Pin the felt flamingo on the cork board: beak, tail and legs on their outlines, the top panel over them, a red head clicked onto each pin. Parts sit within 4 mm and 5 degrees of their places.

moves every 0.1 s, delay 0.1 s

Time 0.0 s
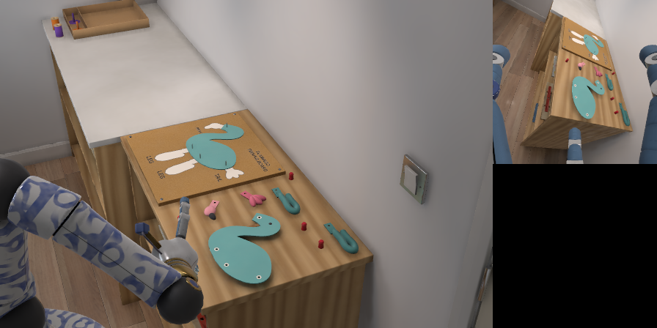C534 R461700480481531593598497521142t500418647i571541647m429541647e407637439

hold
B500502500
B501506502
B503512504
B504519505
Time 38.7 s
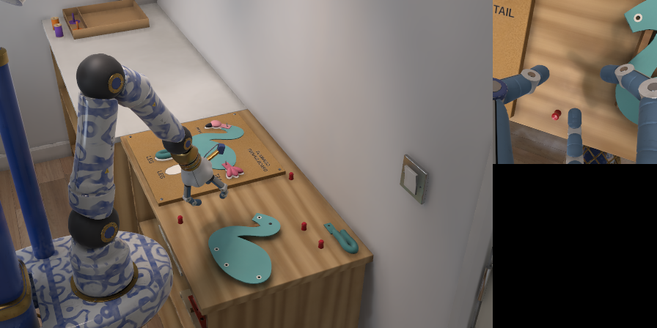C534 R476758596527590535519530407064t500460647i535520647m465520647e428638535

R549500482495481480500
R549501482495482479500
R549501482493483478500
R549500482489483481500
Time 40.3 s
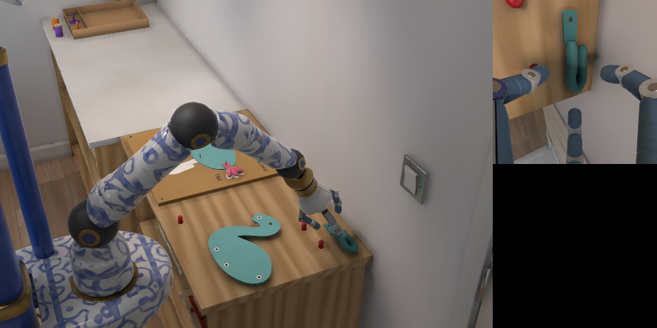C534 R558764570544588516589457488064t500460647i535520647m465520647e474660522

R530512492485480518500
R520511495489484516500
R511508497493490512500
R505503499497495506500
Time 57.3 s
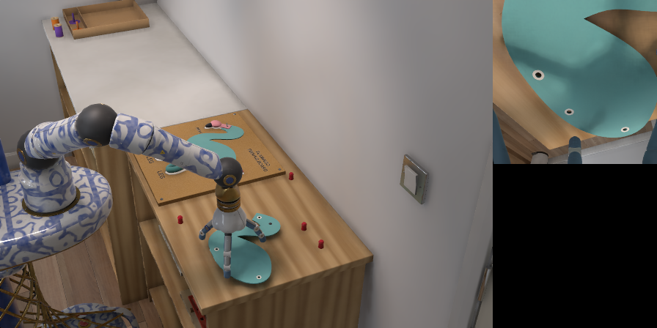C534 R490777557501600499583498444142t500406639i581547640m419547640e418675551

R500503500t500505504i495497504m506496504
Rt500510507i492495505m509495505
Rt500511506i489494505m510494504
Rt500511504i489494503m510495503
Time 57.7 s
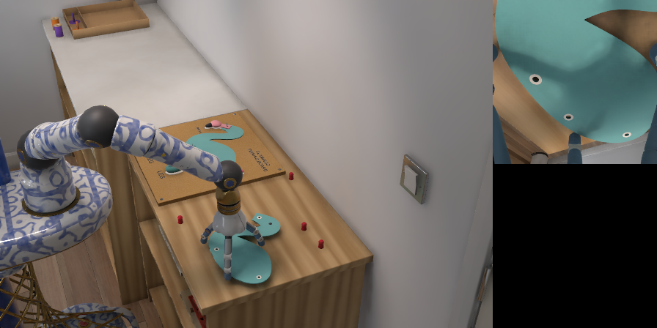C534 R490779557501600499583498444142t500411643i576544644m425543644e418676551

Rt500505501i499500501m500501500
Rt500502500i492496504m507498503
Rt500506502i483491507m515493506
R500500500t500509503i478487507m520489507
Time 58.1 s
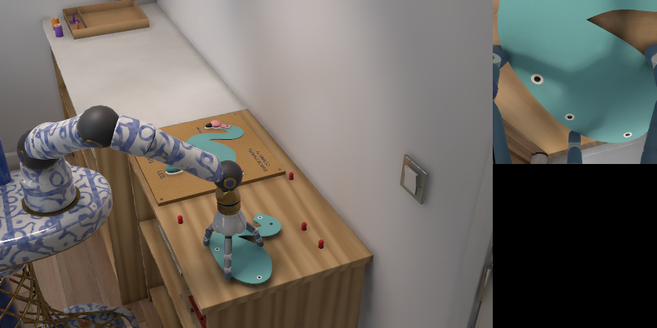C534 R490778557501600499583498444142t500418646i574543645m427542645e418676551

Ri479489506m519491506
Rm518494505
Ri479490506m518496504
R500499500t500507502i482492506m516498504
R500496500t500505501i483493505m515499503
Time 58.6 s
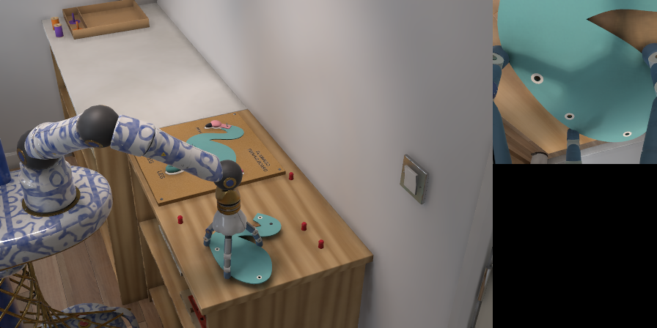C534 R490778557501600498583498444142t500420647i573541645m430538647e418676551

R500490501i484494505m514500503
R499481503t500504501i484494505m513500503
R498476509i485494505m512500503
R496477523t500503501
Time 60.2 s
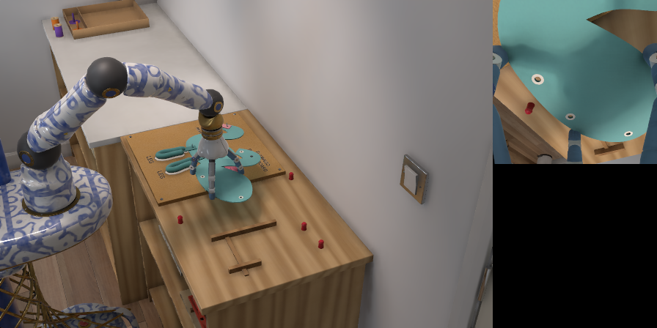C534 R477763624502600498584497445142t500419646i573541645m430540646e420660580

R489502558t501502501
R489503558t501502501e513508531
R489504558500499500500t501502501e513511531
R490505559t501502501
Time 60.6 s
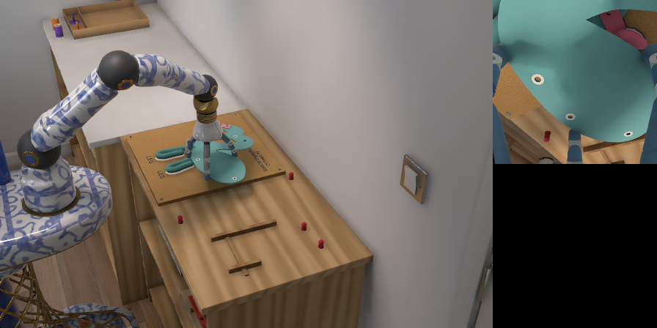C534 R472764648502600498584497446142t500419646i573542645m429540646e424662593

R490506558t501502501i484495505
R490508556t501502500
R490510552501499500500t501502500
R492511543t501502500e507517528
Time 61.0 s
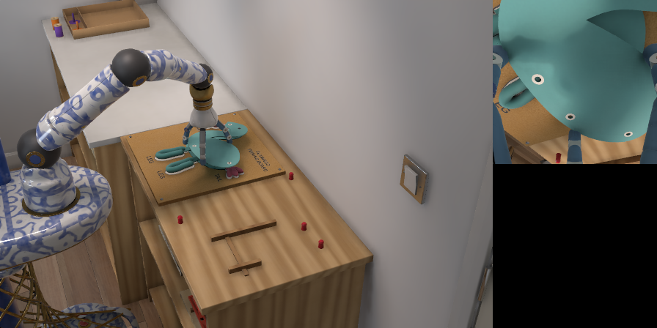C534 R468767672502600498585498447142t500419646i573542645m429540646e429667609

R494510533t501502501e505515521
R496508521t501502501e503510514
R497506512t501502501e501506508
Rt501502501
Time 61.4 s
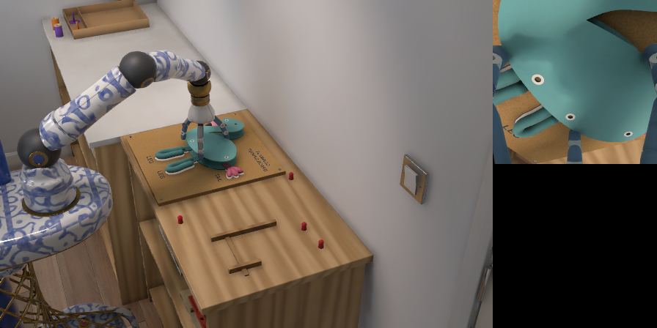C534 R465771684501600498585498447142t500419646i573542645m429540646e431674619

R500501501t501502501i484495505
Rt502502500
Rt502501500
Rt502501500
R499501500500500499500t502501501
R499502500t502502501
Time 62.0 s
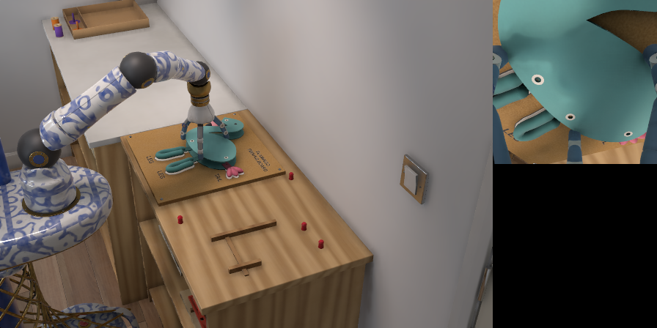C534 R465771685502600499585498447142t500419646i573542645m429540646e431674620

R499504500t502502501
R500506500t502502500
R500508500t502502500
R500507500t502501500
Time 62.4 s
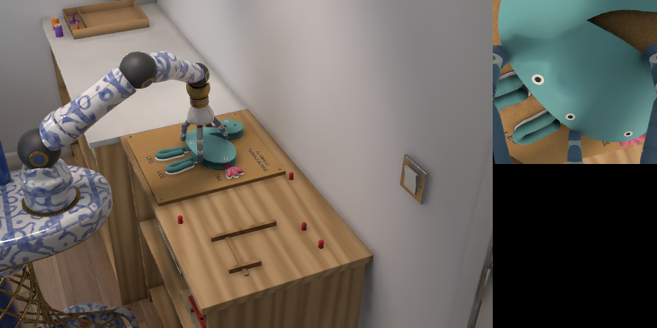C534 R465773685502600499585497447142t500419646i573542645m429540646e431675620

R500506500t502501501
R500505500t502501501m511500503
R500504500t502502501
Rt502502501
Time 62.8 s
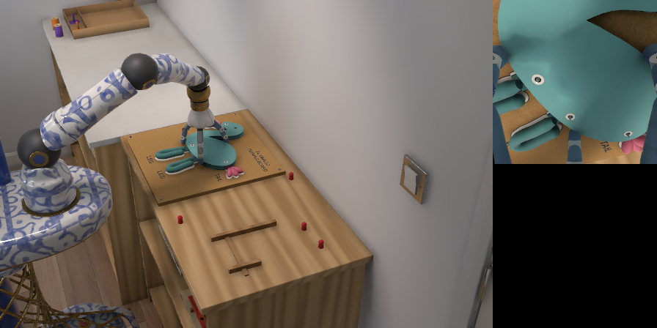C534 R465776685502600498585497447142t500418646i573542645m429540646e432676621

Rt502502500i483495505
Rt502501500
Rt502501500
Rt502501501
R500500500t501501501i489497504m507500502
Rt500501500i498499501m502500501
Rt500499500i501500500m499500500
Rt500498500i501501499m499501500
Rt500497499i501501498m499501499
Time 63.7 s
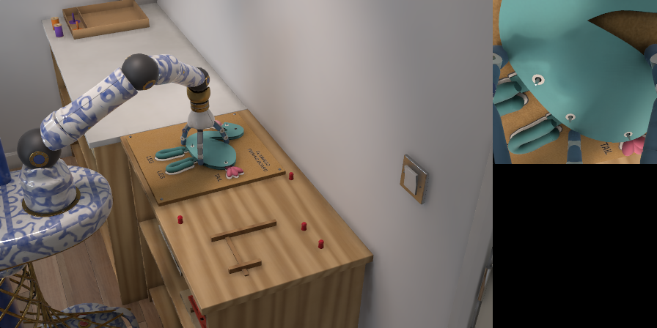C534 R465777685502600499585497447142t500419646i574543645m428541646e432676621

Rt500497499i502501499m498502499
Rt500492495i506504495m494504495
Ri507504495
Ri504502497
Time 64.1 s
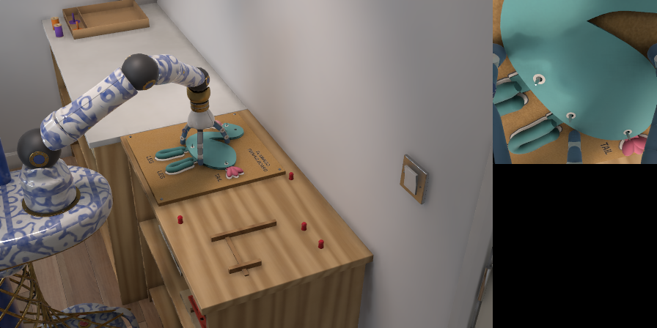C534 R465777685502600499585497447142t500414644i577544643m425543644e432676621

Ri501500500m498502499
Ri498499502
hold
R500499500
R500497500
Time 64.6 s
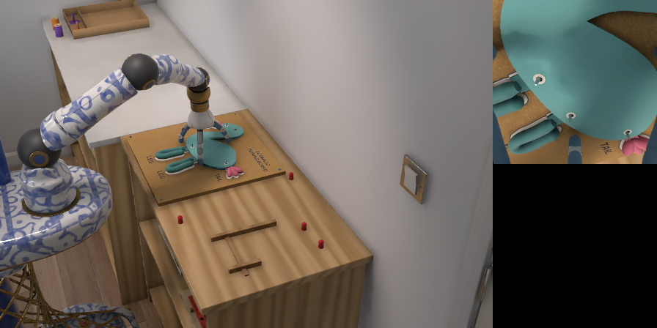C534 R465777685502600499585497447142t500409641i579546641m421546641e432676621

R500494500
R500489500
R500485499500500499500
R499482496502500497500
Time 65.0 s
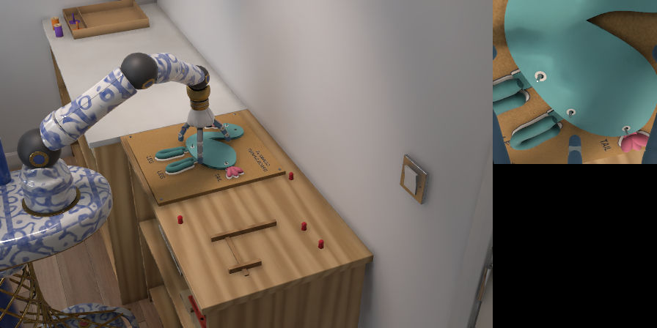C534 R465774685502600499585497447142t500409641i579546641m421546641e431675621

R497481491506501493500t500503502i496497502m505497503
R496483485510502488500t500509505i491495505m510494505e480465473
R495487480513502484500t500511506i490494505m512493505
R494491478513502484500t500510504i492495503
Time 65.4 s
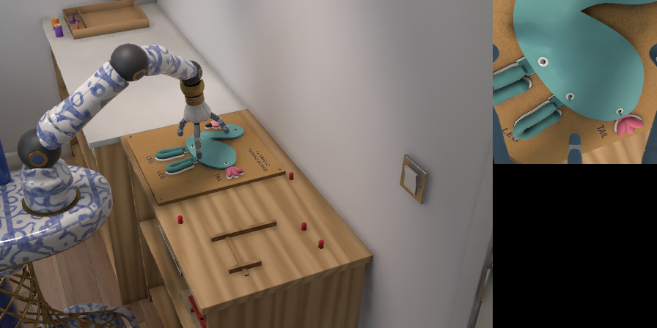C534 R464767682512599506584493446142t500412643i575544643m425543644e425665614

R492492477511503488500t500507501i492495501m508495501
R493493477506504493500t500505500i490494500m510494500
R495495478503504497500t500504500i489494500m510494500
R496496478501503498500t500506500i489494500m510494500
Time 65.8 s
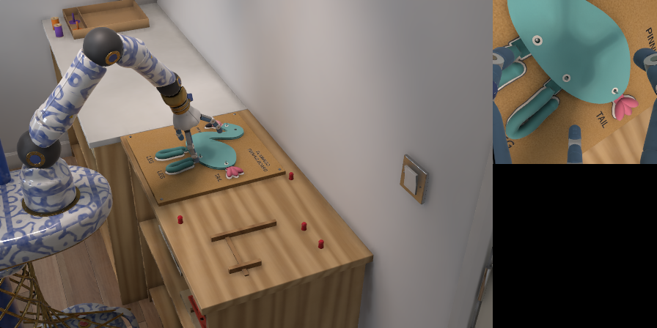C534 R462763673530593520580487441132t500423647i564537646m437536647e412651608

R495496478501503499500t500510500i489494500m510494500
R495497477501503499500t500510500i489494500m510494500
R495498477501504499500t500509500i489494500m510494500
R495498477500504499500t500508500i489494500m510494500
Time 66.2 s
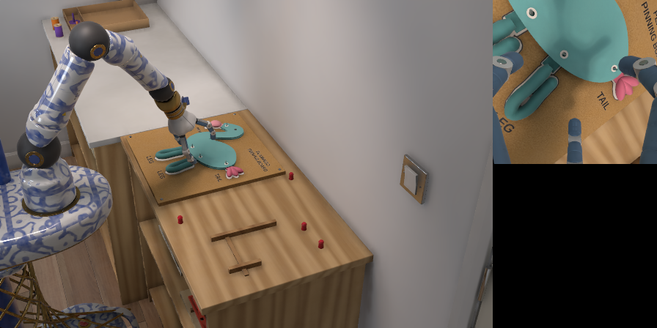C534 R460762664533592521577487437106t500433647i550529646m450529647e405647604

R495498478500504498500t500508500i489494500m510494500
R495498477500503498500t500509500i490494500m510494500
R494499478500503498500t500510500i490494500m511494500e486494494
R495499477500504499500t500510500i490494500m511494500e487494494
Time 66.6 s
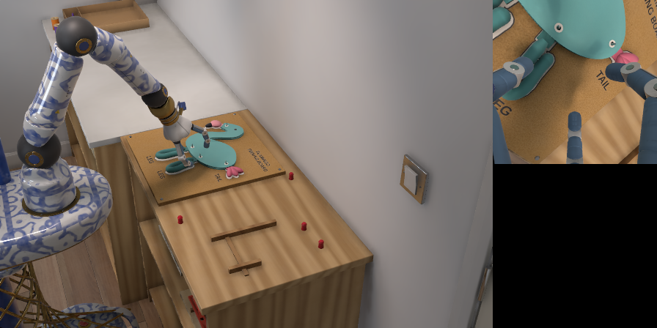C534 R458761654537591520573485433081t500443647i538522646m461522647e399643603

R495500477501504499500t500510500i490494500m511494500e486494498
R495499478501503498500t500512500i490494500m511494500e485494500
R495500478500503498500t500512500i490494500m511494500
R496500477499504498500t500512500i496497500m505497500
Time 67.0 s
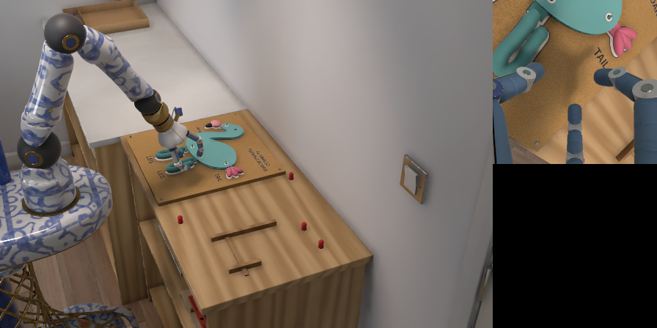C534 R456761645540590519569485429054t500456647i526516647m474515647e393640601

R496501477499504499500t500513500i496497500m505497500
R495501478499504500500t500513500i497498500
R496501477498504501500t500502499m503498499
R496502477497504503500t500503498i492496497m507496497
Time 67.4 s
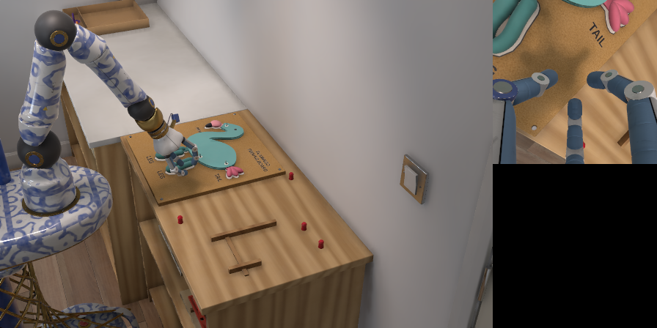C534 R454761635542589516565483426033t500472647i520512647m481511647e388639602

R496502478497504504500t500504500i499500500m501500500
R496502478498504505500t500504500i498499499m502499499
R496502478498503505500t500505499i496498498m504497498
R496502477498504505500t500501500i502501501m498501501
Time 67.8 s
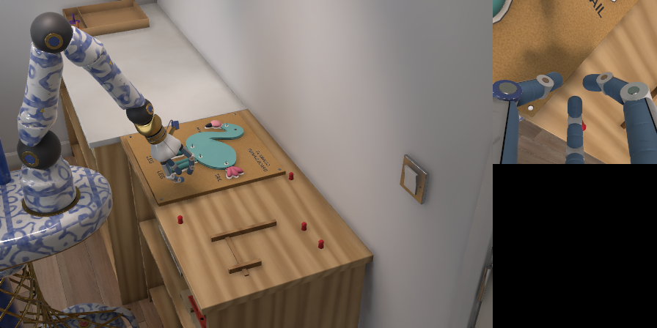C534 R453762626538592511561483423025t500477646i517510646m484509646e387638597

R496503478498504505500t500501500i499500500m500500501
R496503478498504504500t500498501i504502502m496503502
R497504478498504504500t500500501m497502501
R497504478498504504500t500501501
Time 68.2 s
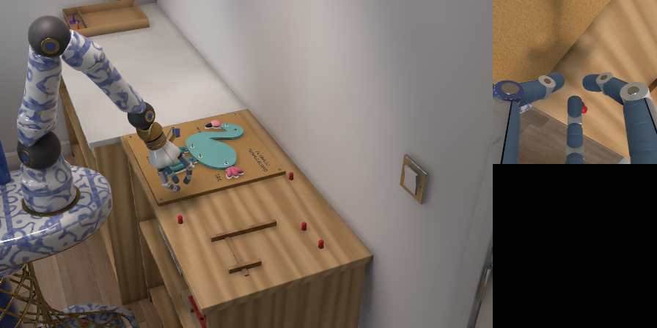C534 R451763616533594506558485420023t500478646i516510646m484509646e387639592

R498505478498503504500
R497506477498503503500t500501500
R498507478498504502500
R498508480499504502500
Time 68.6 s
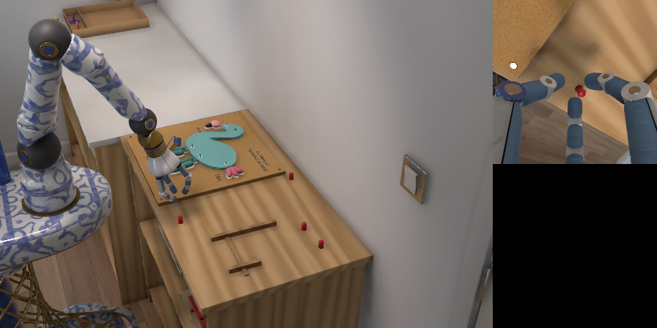C534 R450766607528596502555486418026t500479647i518510647m482511647e388639589

R499508482499504502500
R499508484499503501500
R500507489500503500500e506503495
R500506494e505503496
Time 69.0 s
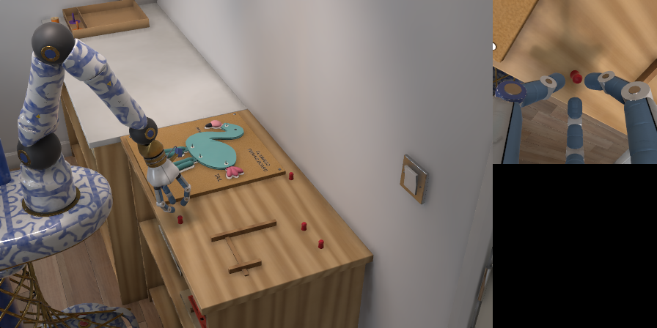C534 R449769599526597500551486415026t500479647i518511647m482511647e391640586

R500503496500502500500e503502499
R500501499e501500501
hold
hold
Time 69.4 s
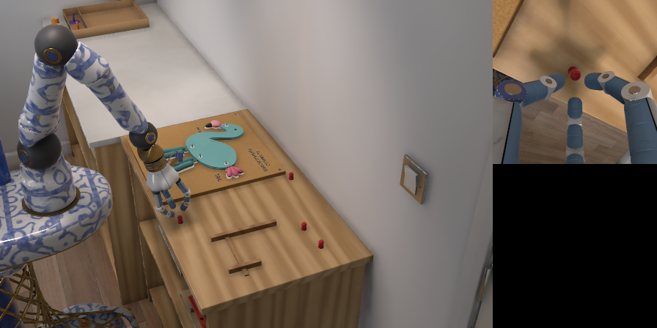C534 R449771597526597499548486414026t500479647i518511647m482511647e392641585

R502505500
R504511500
R504514500
R504514500
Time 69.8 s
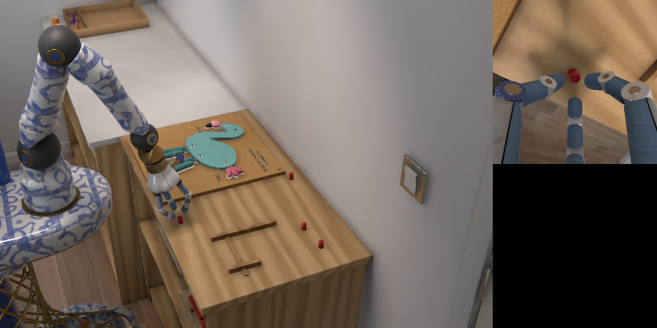C534 R450773597526597500549487414026t500479647i518511647m482511647e395642586

R503512500
R503510500t500503500i498499500m502498500
R502507500t500505500i496498500m504497500
R501504500t500505500m505497500
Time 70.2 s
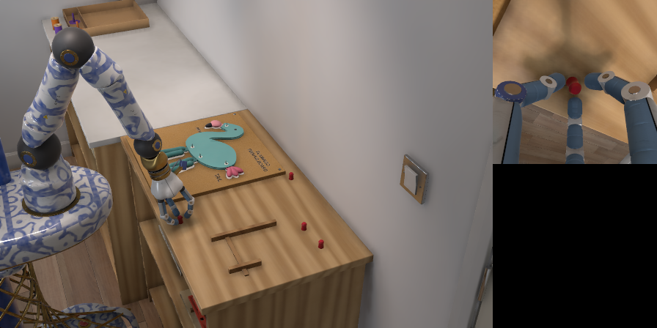C534 R452778597526597500549487414026t500479647i518510647m482511647e401645589

Rt500505500i496497500m505498500
R500500500t500505500i496497500m505498500
Rt500505500i496497500m505497500
Rt500501500i495498500m501499500
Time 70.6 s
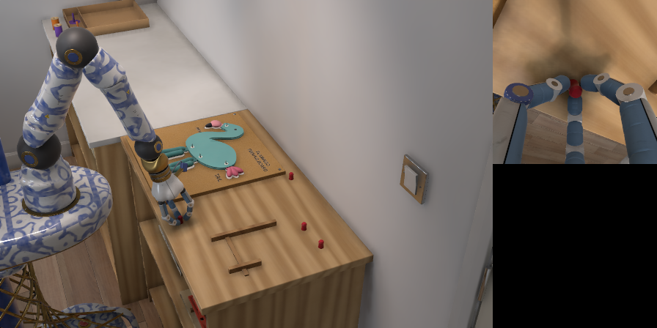C534 R452779597526597500549487414014t500486647i514508647m487508647e402645591

Rt500503498i496498498m504497497
Rt500506496i492496495m508495495
Rt500510495i489494493m513493493
hold
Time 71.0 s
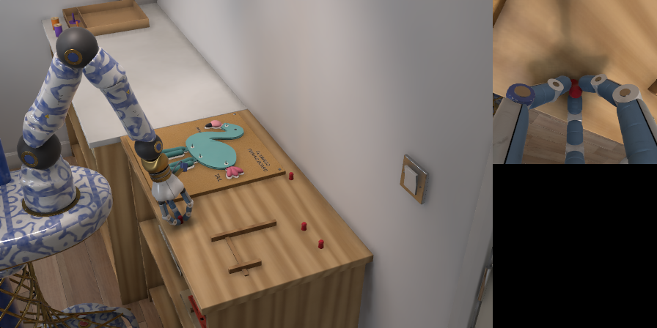C534 R452779597526597500549487414011t500487647i512507647m488507647e402645591

hold
R500496500t500508496m511493493
R501491500
R501484502500499500500
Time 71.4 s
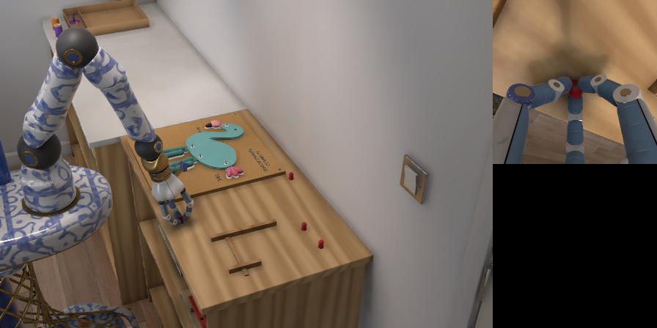C534 R452779597526597500549487414010t500488646i511506646m488507647e402645590

R502478507500498500500
R505477520501494500500e484495489
R509480534501490501500e494498494
R512485546501487501500e505502499
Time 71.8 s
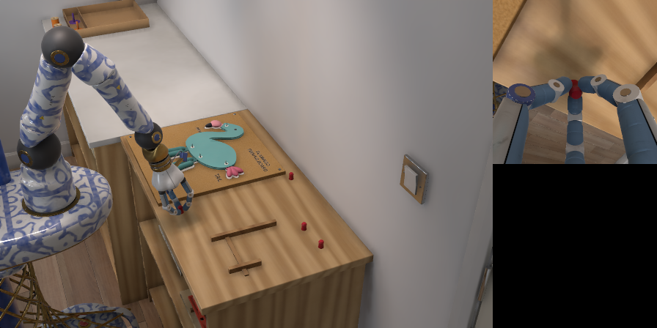C534 R453771601526596500552486416010t500488646i511506646m488507646e395642585

R514489554501486501500e514506503
R515491557501485501500
R515493557501485501500
R515495557501485501500
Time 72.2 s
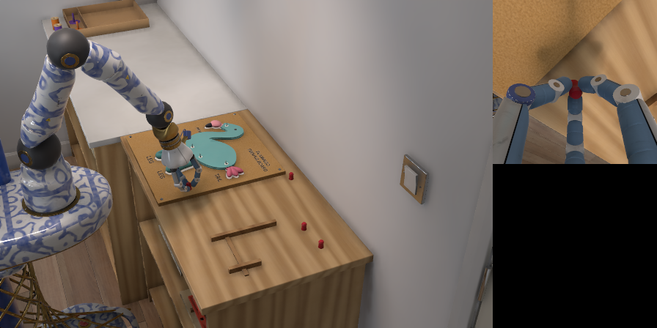C534 R458766622524597506567488427010t500488646i511506646m488507646e400644586

R515496558501484501500
R516497557500484500500e531519512
R515498557500485500500e532521515
R515498557500485500500e531523519
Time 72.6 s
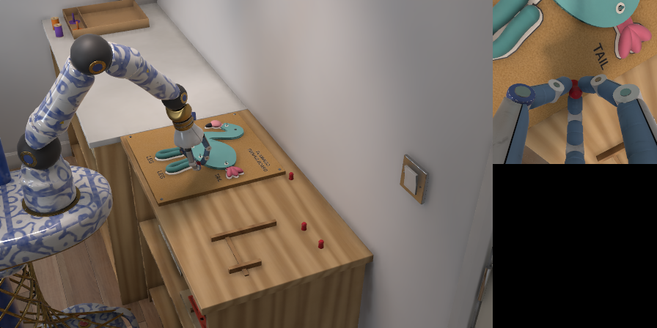C534 R464764646521597511582489444010t500488646i511506646m488507646e412651591

R515499557500485500500e529525523
R515500558500485500500e528527527
R515500558499485499500e526529530
R515501557499484499500e523531533
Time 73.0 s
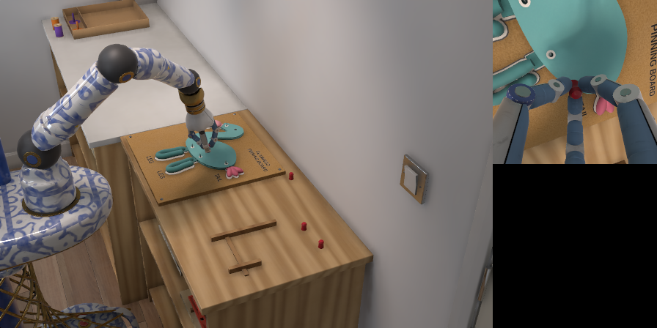C534 R470763670517598514592489463010t500488646i511506646m488507646e424661601

R515502557500484499500
R515503558500485499500
R516504557499485499500
R515505556499485499500
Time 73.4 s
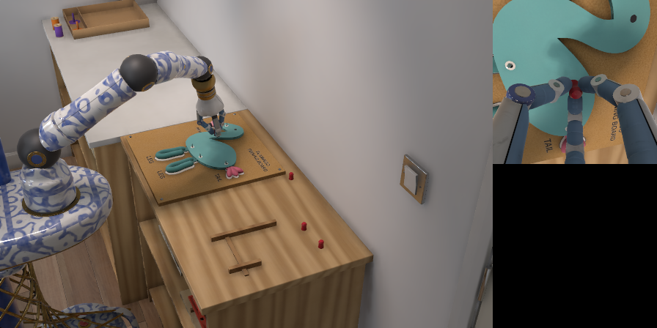C534 R476764694514598516598488485010t500488646i511506646m488507646e433675616

R514506553500485498500
R512507546500485498500
R510507536499486498500
R507506524500490498500
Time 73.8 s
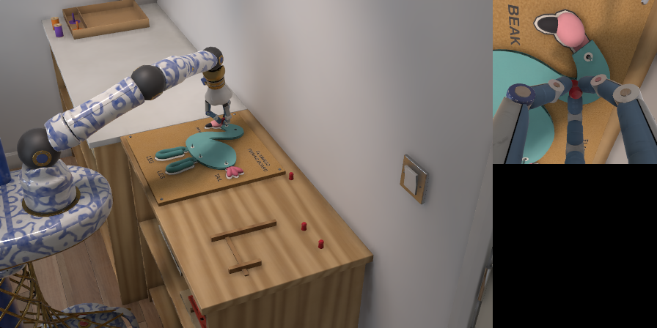C534 R481767716511598516599488506010t500488646i511506646m488507646e433693637

R504505514500494498500
R503502506
R502501502500499499500
R501499500
